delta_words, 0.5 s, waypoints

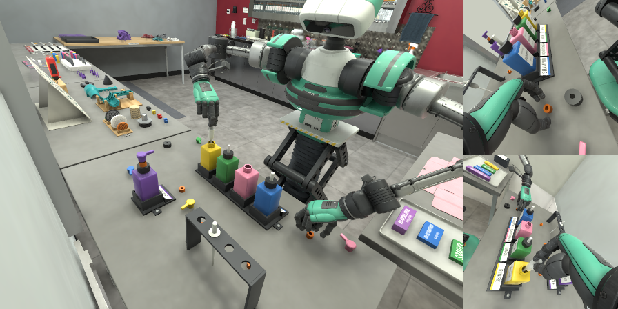R -44 336 735, 6 100 -4, 38 -6 -92, 1, tips 15 37 125, 24 52 126, 6 54 126, -10 42 58, -21 41 53. L 282 526 451, -1 100 0, 89 0 -46, 43, tips 15 -18 124, 24 -75 126, 6 -75 125, -10 -40 66, -21 -39 60. Base. Camera 561, 4 53 84, 100 -8 0

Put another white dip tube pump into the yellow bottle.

R down 42 tipaway 0 close 1t501509498i499496499m500495498r500499501l500500500 L right 0t500500500i500500500m500500500r500500500l500500499 B500500500
